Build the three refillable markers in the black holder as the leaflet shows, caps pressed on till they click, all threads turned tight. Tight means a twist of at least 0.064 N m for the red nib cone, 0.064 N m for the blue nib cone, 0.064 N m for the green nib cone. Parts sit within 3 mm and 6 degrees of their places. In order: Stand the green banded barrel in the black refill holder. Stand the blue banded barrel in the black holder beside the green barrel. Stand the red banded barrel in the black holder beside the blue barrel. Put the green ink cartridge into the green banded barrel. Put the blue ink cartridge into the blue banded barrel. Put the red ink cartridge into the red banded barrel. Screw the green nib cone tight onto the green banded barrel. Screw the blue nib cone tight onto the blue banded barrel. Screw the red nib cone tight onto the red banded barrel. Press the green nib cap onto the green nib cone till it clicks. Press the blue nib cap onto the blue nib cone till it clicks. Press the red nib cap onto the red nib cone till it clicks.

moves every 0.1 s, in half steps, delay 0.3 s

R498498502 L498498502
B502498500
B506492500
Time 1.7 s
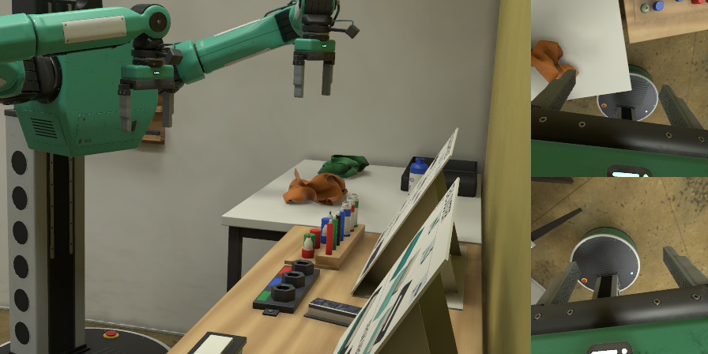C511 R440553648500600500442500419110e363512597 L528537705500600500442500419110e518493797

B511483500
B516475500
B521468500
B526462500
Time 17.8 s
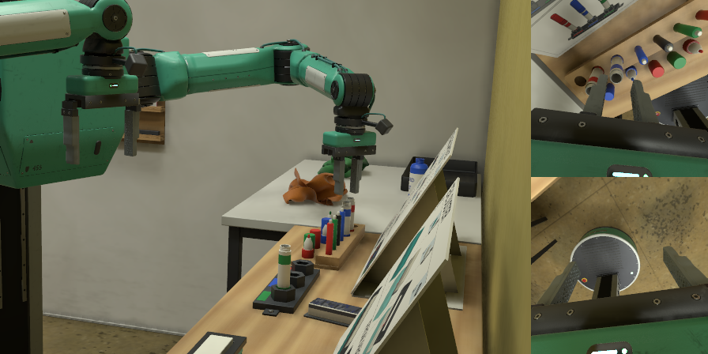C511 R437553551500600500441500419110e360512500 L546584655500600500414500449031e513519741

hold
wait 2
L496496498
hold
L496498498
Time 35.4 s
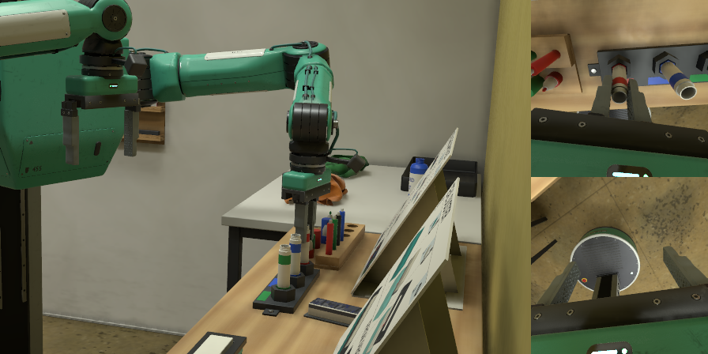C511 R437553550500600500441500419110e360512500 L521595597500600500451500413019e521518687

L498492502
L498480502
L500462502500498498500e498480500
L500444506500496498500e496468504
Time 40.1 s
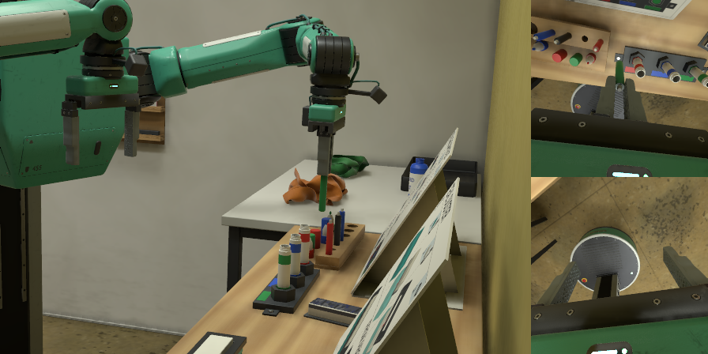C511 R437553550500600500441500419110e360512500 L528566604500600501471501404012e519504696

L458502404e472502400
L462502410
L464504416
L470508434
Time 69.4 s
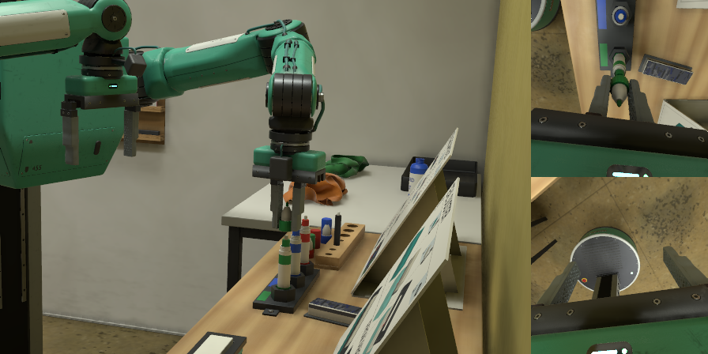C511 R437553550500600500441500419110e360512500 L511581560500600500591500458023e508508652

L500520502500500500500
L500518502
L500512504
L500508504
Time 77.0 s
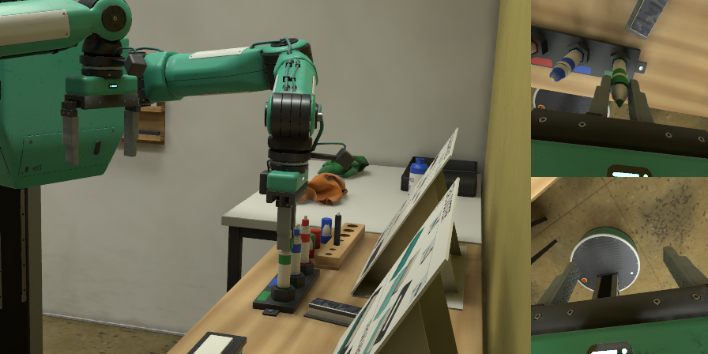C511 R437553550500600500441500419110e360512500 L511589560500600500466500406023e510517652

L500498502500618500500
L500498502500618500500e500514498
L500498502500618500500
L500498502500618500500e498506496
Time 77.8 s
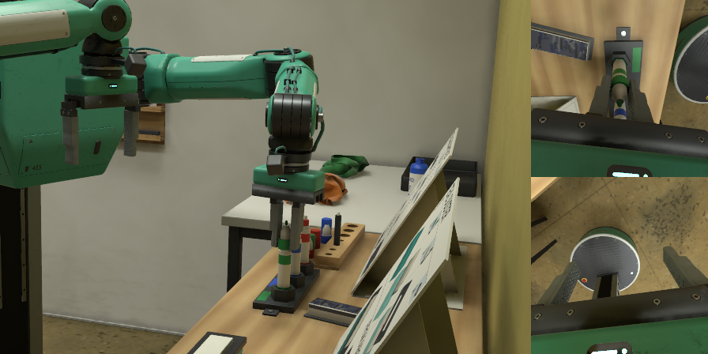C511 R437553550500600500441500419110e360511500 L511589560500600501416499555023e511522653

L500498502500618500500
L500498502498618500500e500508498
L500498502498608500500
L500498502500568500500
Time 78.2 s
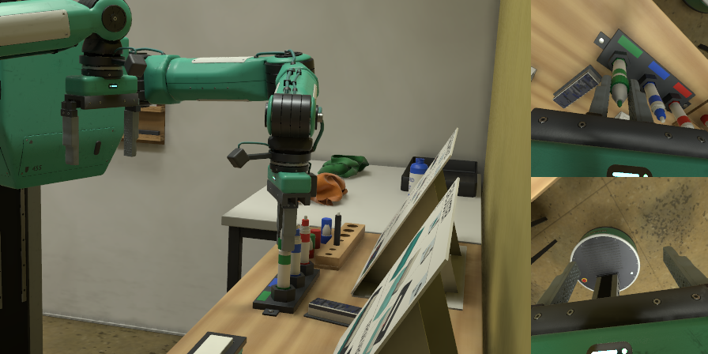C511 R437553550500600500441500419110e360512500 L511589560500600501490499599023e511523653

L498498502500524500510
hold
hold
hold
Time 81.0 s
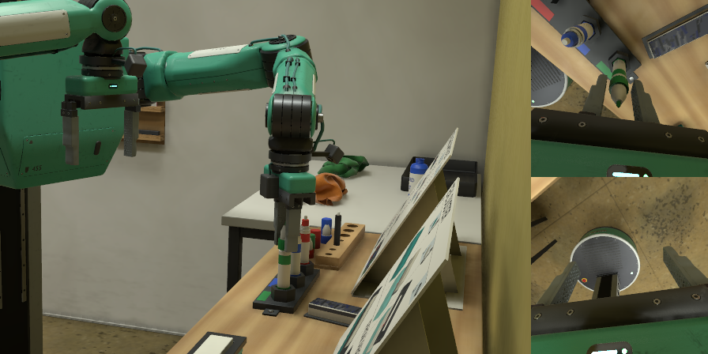C511 R437553550500600500441500419110e360512500 L511589560500600501547500412033e510515652

hold
L500498504500500500484
hold
hold
hold
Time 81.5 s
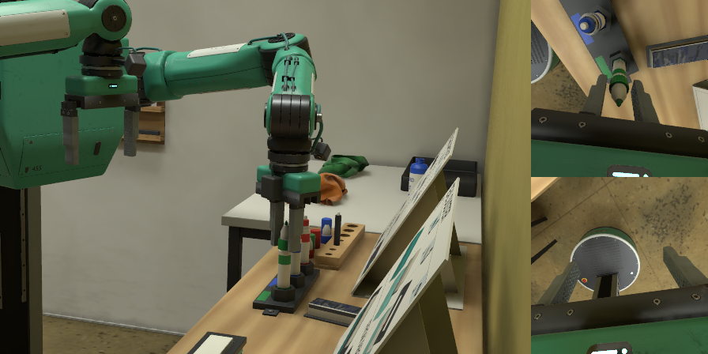C511 R437553550500600500441500419110e360512500 L511589560501600501563500423033e509514651

L500498502500526500500
L500498502500574502500e500510498
L500498502500608502500
L498498502500616500500e502516500
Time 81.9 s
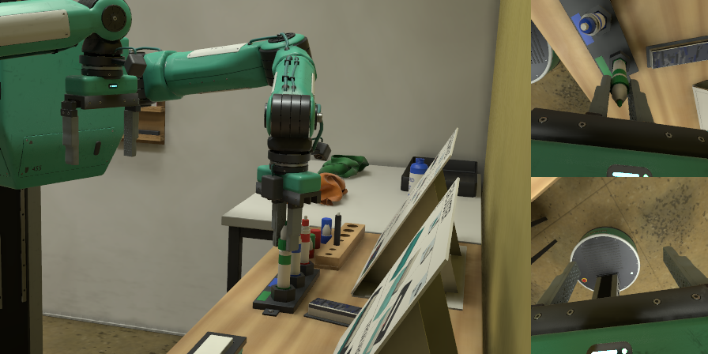C511 R437553550500600500441500419110e360512500 L511589560501600501564500423023e509514651

L498498504500616500500
L500498504500616502500e502516498
L500498504500618502500
L498498502500618500500e500514496
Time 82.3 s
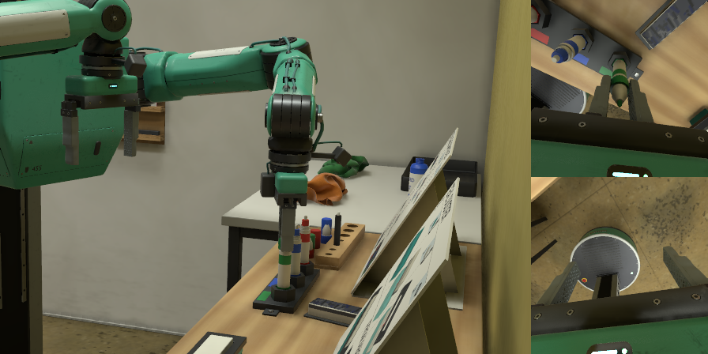C511 R437553550500600500441500419110e360512500 L511589560501600501498501400023e510516652

L498498502500618500500
L500498502500618500500e498508494
L500498504500616500500
L500498504500616500500
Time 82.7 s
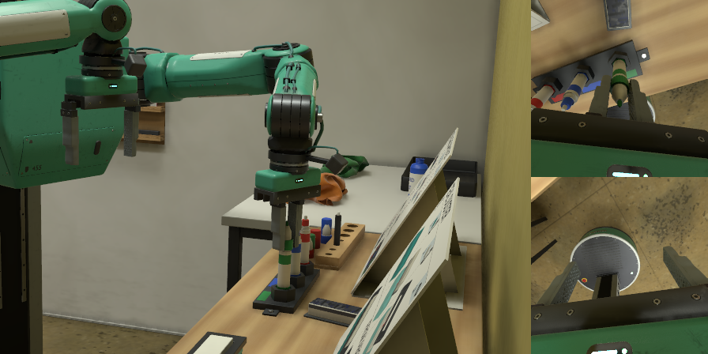C511 R437553550500600500441500419110e360512500 L511589560501600500421500439023e511519653

L500498504500618500500e500510496
L500498502500618500500
L500498502500618500500e498510494
L500500502500618498500
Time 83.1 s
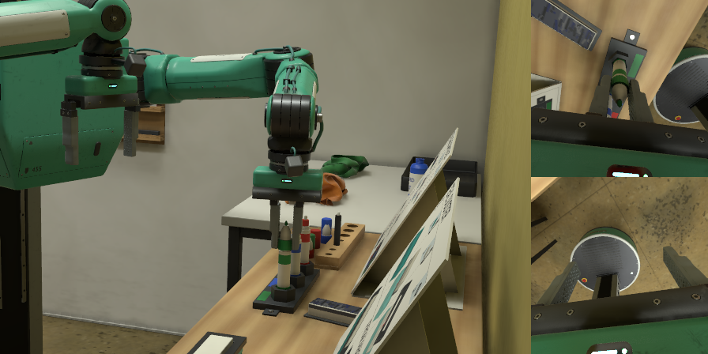C511 R437553550500600500441500419110e360512500 L511589560500600500403500523023e511521653

L500498502500616498500e498508494
L500498502500616500500
L500498502500616500500e498506496
L500498504498618500500
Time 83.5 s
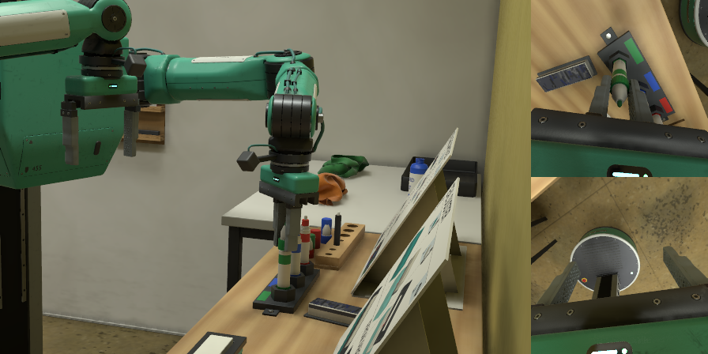C511 R437553550500600500441500419110e360512500 L511589560500600500458500591023e511523653

L500498502498618500500e500506500
L500498502500618500500
L500498502500590500500
L500498502498542500500
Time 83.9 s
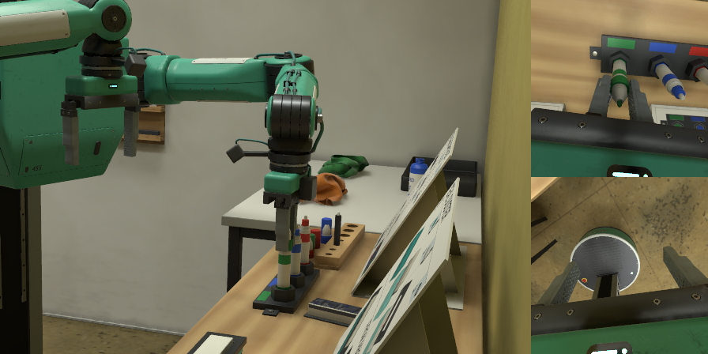C511 R437553550500600500441500419110e360512500 L511589560500600501544499590023e511524653

L500498502498510500510
hold
hold
hold
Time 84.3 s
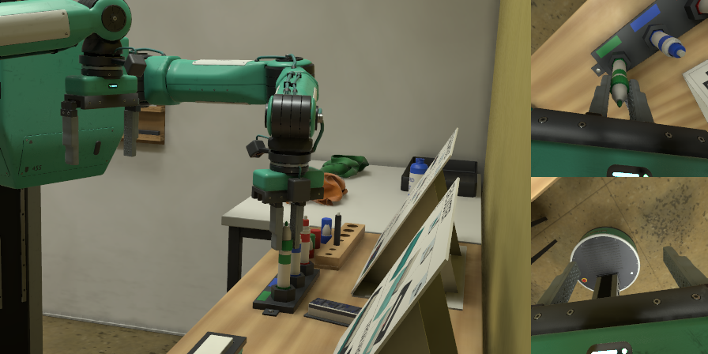C511 R437553550500600500441500419110e360512500 L511589560500600501589500546023e512526653

L498498504500474500500e498496498
L498498504500426500500
L500498502500394498500e496496494
L500500502500384498500
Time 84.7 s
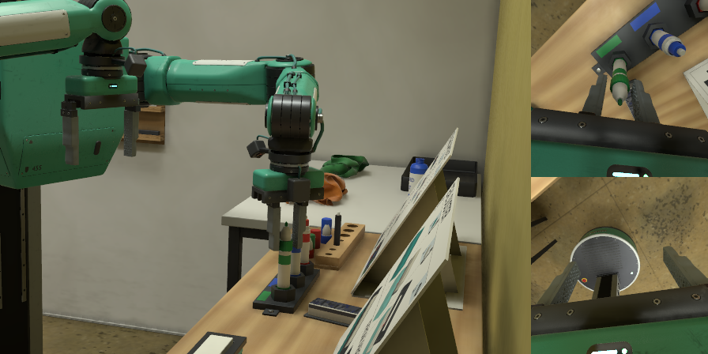C511 R437553550500600500441500419110e360512500 L511589560500600500589500546033e512526653

L498498502500382500500e498498498
L500498504500382500500
L500498504500382500500e498496498
L500500502500382500500
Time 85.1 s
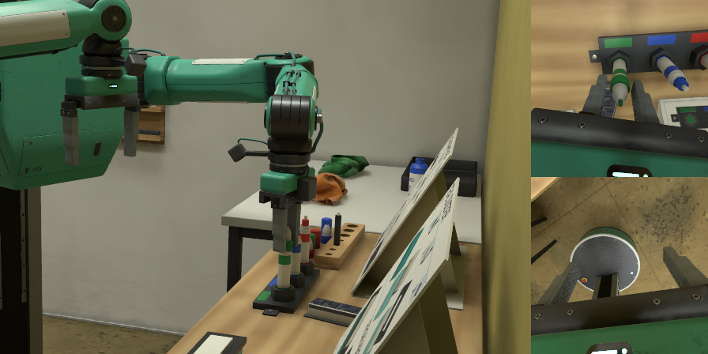C511 R437553550500600500441500419110e360512500 L511589560501600501538499592033e511524653

L500496502500382498500e496492494
L498498504500384498500
L498496502500384500500e496494494
L500498502500382500500
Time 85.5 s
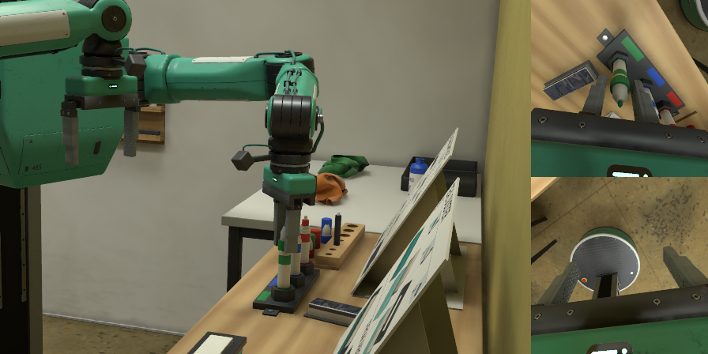C511 R437553550500600500441500419110e360511500 L511589560500600501452500588033e511523653

L500498502500384500500e496492496
L500498504500382500500
L500496504500382498500
L500498504500384498500e498496498
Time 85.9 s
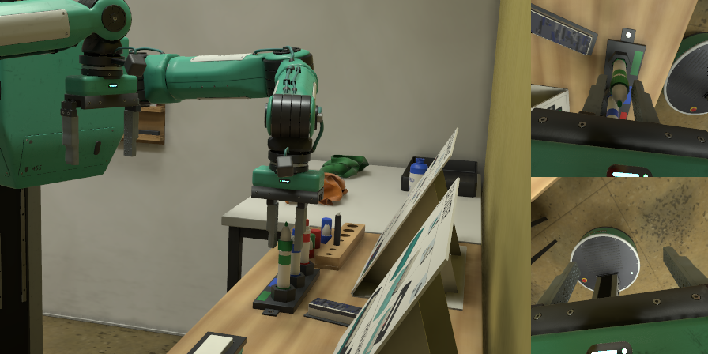C511 R437553550500600500441500419110e360512500 L511589560500600501401500517033e511521652

L500498502498384500500e496488494
L500498502498382500500
L498500504500382500500
L498498502500382500500e496494496
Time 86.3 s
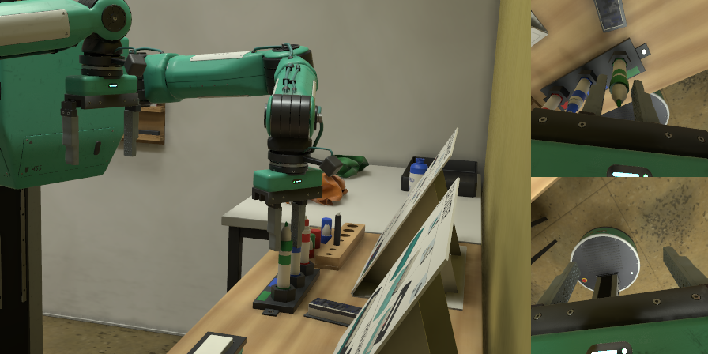C511 R437553550500600500441500419110e360511500 L511589560501600501425501434033e511519652

L500498502500410500500
L500496502500458500500
hold
hold
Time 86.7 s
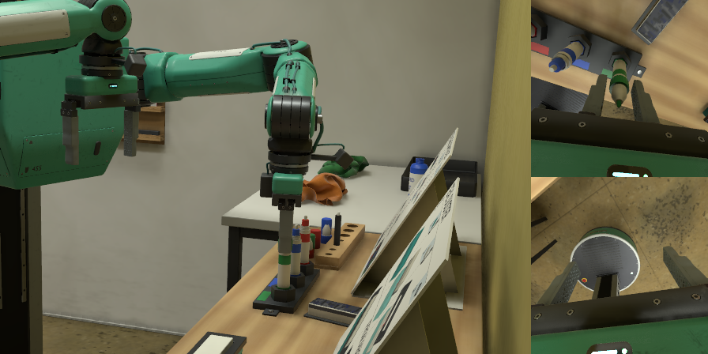C511 R437553550500600500441500419110e360512500 L511589560500600501505501400033e510517652

L500498504500500500484
hold
hold
hold
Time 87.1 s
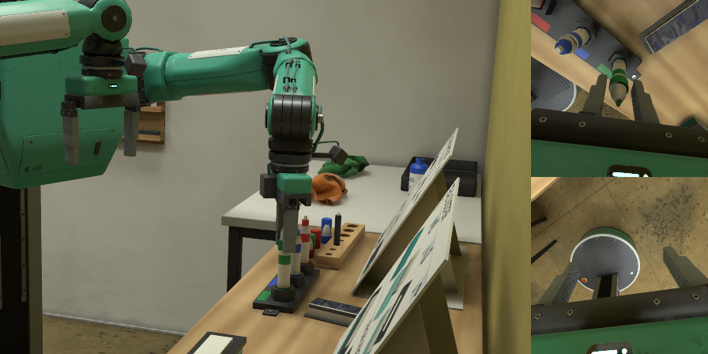C511 R437553550500600500441500419110e360512500 L511589560500600501524501403033e510516652

L498498502498508500494
L498498502498544500500e500506496
L500498502500584500500
L500498502500602500500e500512498
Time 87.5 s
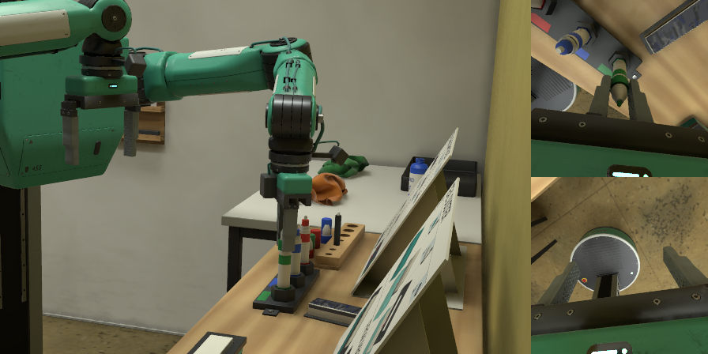C511 R437553550500600500441500419110e360512500 L511589560500600501523501403022e510516652

L500498502500602500500
L500498502500604500500e500512498
L500498502500604500500
L500498502500604500500e500512498
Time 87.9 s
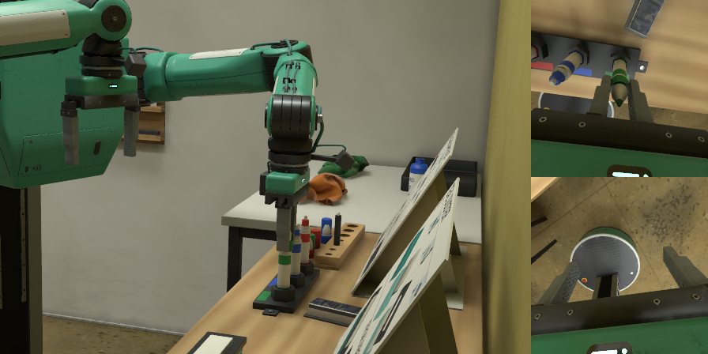C511 R437553550500600500441500419110e360512500 L511589560500600501462501407022e510517652

L500498504500604500500
L500498504500604502500e500510498
L500498502500604502500
L498498502500604500500e498508494
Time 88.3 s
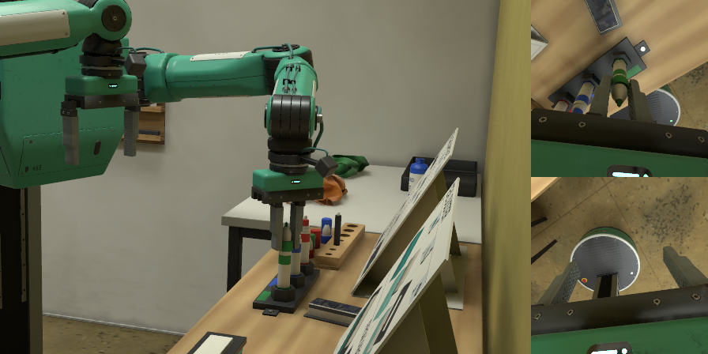C511 R437553550500600500441500419110e360511500 L511589560501600501407501462022e511520652

L498500502500602500500
L498500504500604500500e500510500
L500498504498604500500
L500498504500604500500e500510500
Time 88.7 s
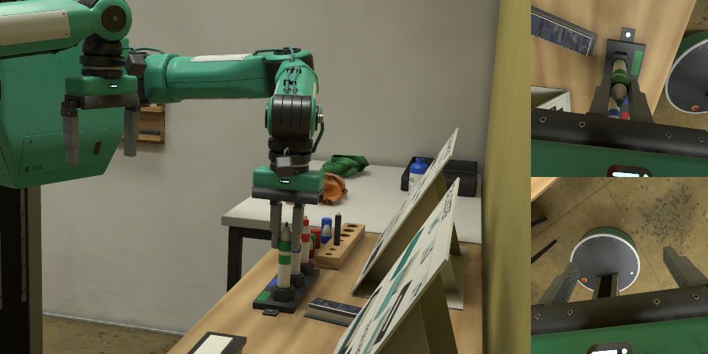C511 R437553550500600500441500419110e360512500 L511589560500600501408500539022e511521652

L500498502500604500500
L500498502500604500500e498506496
L500498502500604500500
L498498502500604500500e498506498
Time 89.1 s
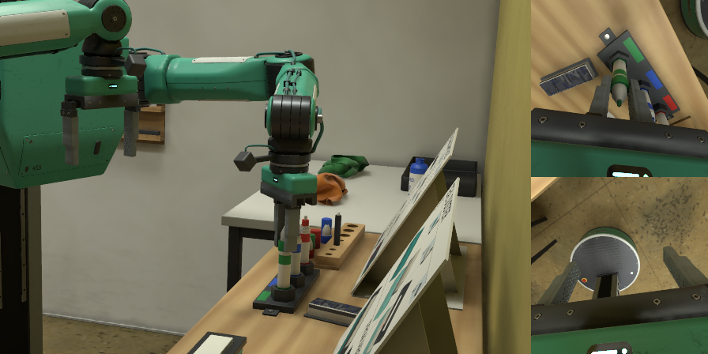C511 R437553550500600500441500419110e360512500 L511589560500600500463500593022e511523653

L500498502500598500500
L500498502500572500500
L500498502500546500500
L500498504498534500500e500500498
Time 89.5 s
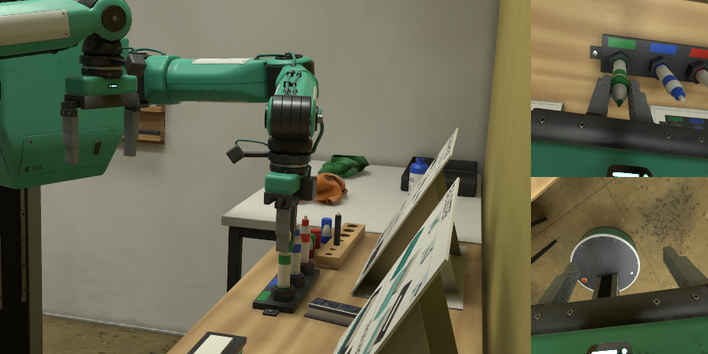C511 R437553550500600500441500419110e360512500 L511589560500600501540499591022e511524653

L500498504498530500500
L500498502500522498500
L500498502500490500500
hold
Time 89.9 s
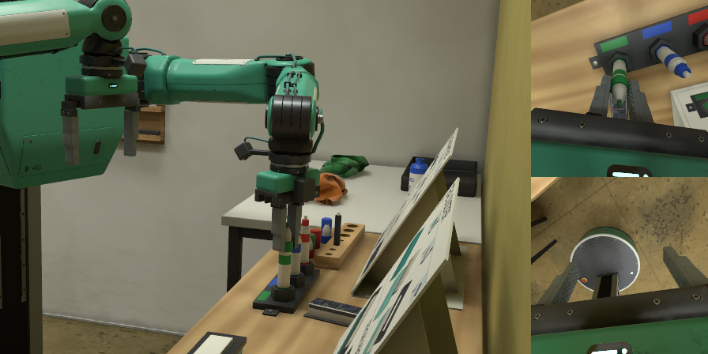C511 R437553550500600500441500419110e360511500 L511589560500600500570500571022e512525653

hold
hold
hold
L498498502500500500511
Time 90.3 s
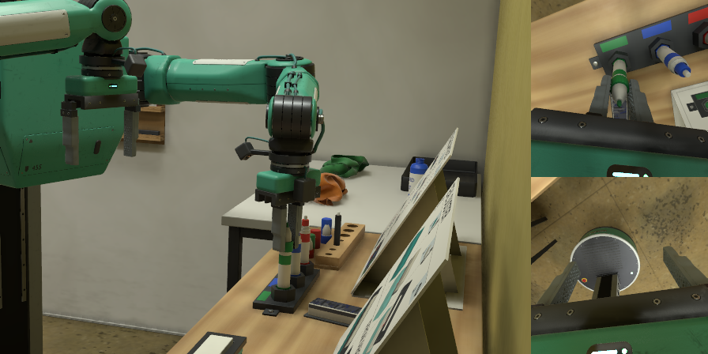C511 R437553550500600500441500419110e360511500 L511590560500600500569500573022e512525653

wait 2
L500498504
L500492504
L500480504
L498460502
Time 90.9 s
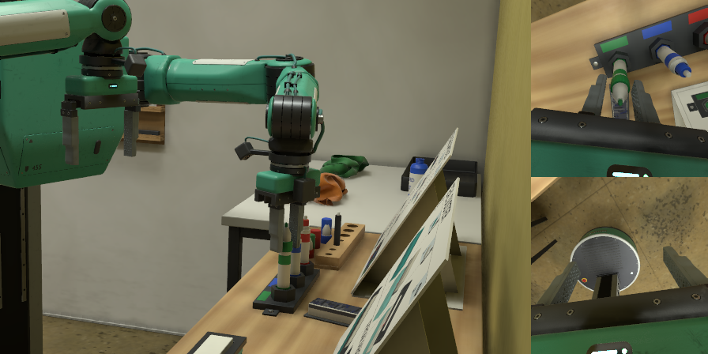C511 R437553550500600500441500419110e360511500 L511590560500600501569500573033e512525653

L498438502
L498432506500490500500e496464500
L502444514500470498500
L508464532500452500500
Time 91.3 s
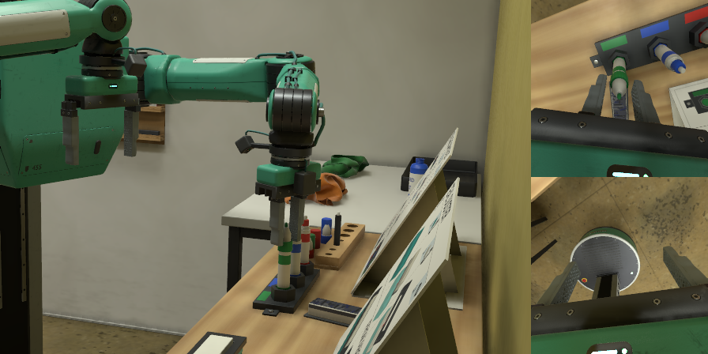C511 R437553550500600500441500419110e360511500 L511585560500600501569500573033e512523653

L516486560500438500500
L524500584500426500500e532496580
L526508600500414500500e532494592
L526512604500406500500e528496596
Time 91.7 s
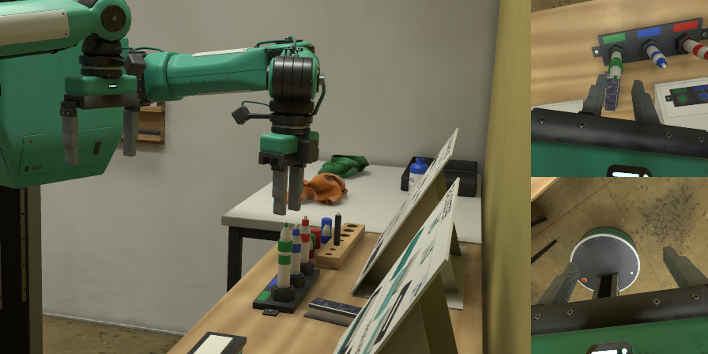C511 R437553550500600500441500419110e360511500 L512574563500600500552500585033e512517657

L526514604500402500500e524502598
L526512604500402500500e518502598
L526512604500402500500e510498594
L528512604502402502500e506504594
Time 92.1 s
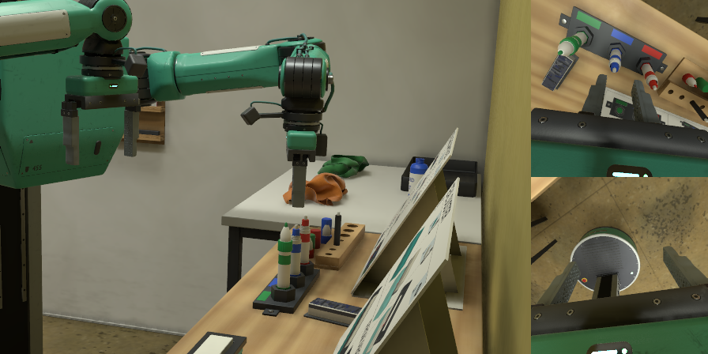C511 R437553550500600500441500419110e360511500 L518576586501600499482501598033e520515683

L528512602502402502500e502508594
L526514602500402500500e496504594
L526514602500402500500e490504596
L526510602500402500500
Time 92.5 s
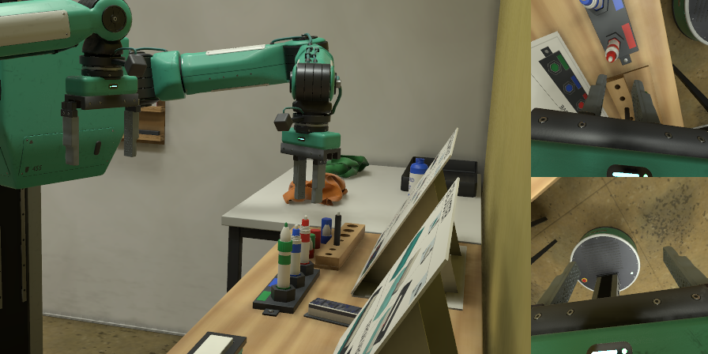C511 R437553550500600500441500419110e360512500 L523578606501600499426501567033e522515699

L526512604502400502500
L526514600502402502500
L526520598500400500500e474512582
L522532586500400500500e474512572
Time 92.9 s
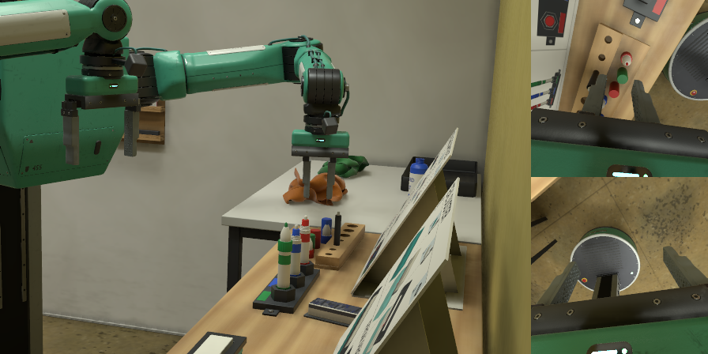C511 R437553550500600500441500419110e360512500 L529581629501600499400501498033e519516721

L516546564500400500500
L508552540502414500500
L504542518502442500500
L500526504500468500500
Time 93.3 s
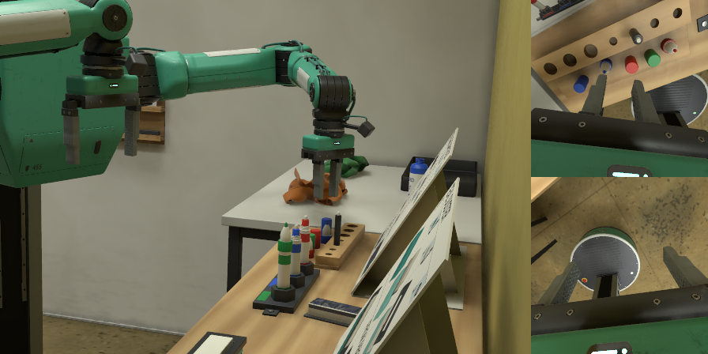C511 R437553551500600500441500419110e360511500 L535586650501600500430500429033e514520740

L498510502
L498500502500498500500
hold
hold
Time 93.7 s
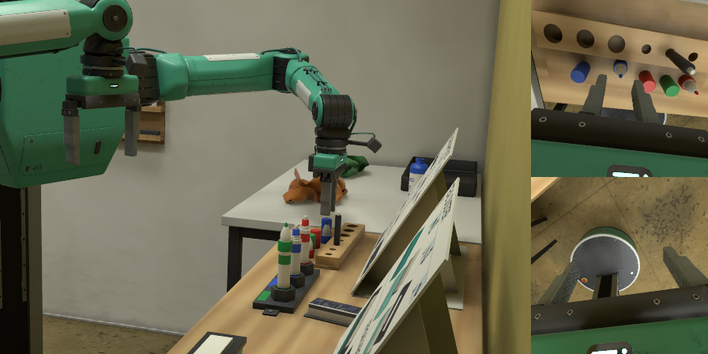C511 R438553550500600500441500419110e360511500 L536596655501600501470501405033e512524744

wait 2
L496498498
hold
L498498498
hold
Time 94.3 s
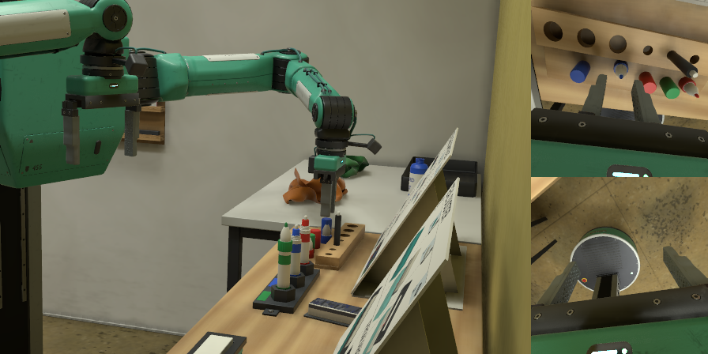C511 R437553550500600500441500419110e360511500 L536596656500600501471501404033e512524744

hold
L498504500
L498514500
L500528500498498500500
L500538500
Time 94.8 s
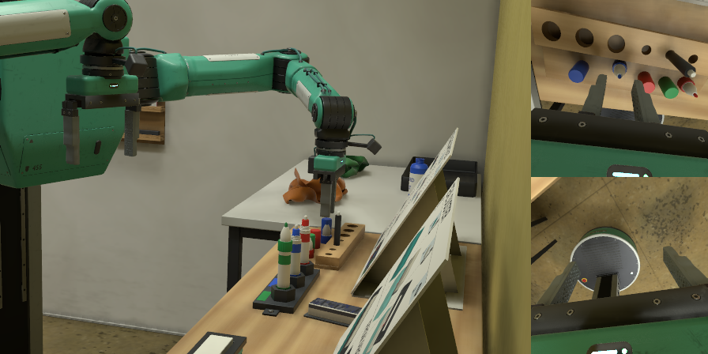C511 R437553550500600500441500419110e360511500 L536596655500600501471501404033e512524743

L498542502500500500500e506510488
L498542500e506506488
L500530500
L498518500
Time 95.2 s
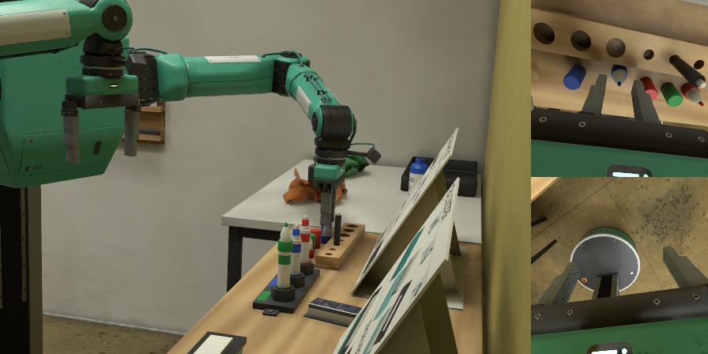C511 R437553550500600500441500419110e360511500 L536602655500600500472500404033e513526743

L498506500
L498502500500500500484
hold
hold
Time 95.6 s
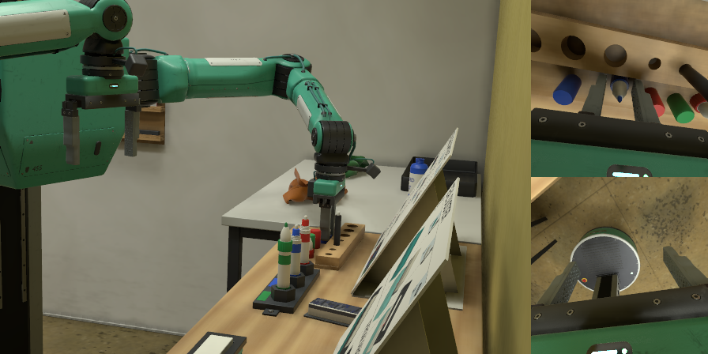C511 R438553550500600500441500419110e360512500 L536610655500600500471500404033e514527741

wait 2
L498498502500500500494
L498496500
L498484500
L498468500500498500500
L496440498500488500500
